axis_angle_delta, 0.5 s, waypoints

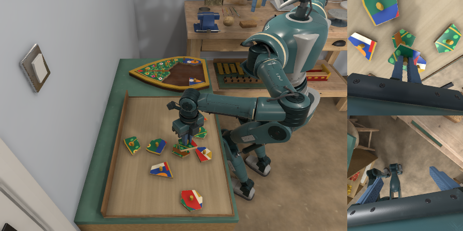R 356 -323 289, 0 0 -100, 0 -100 0, 110. L 98 591 93, 0 1 -100, -21 -98 -1, 11. Base. Camera -256 1040 801, 49 -51 -71, -73 -69 0

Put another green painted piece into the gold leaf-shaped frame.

right position: 0.0 0.0 0.1; rotation: 0.44 -0.85 0.29 0.1
left position: 13.1 -13.4 0.1; rotation: -0.01 -0.02 -1.00 16.5; gripper: 0.0
base: 0.0 0.0 0.0
